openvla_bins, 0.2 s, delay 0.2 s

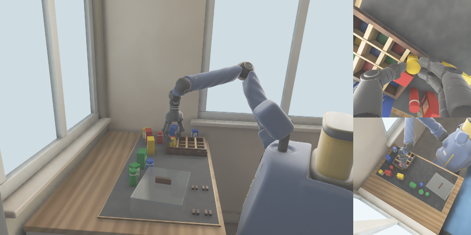R -20 123 1496, -5 95 29, -88 10 -46, 26, tips 0 -25 177, 15 24 178, -15 25 178. Base. Camera 672, 4 -95 -30

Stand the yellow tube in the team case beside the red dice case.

128 128 128 128 128 128 47 128 119 131 128 136 130 128 135 130 128 128 128
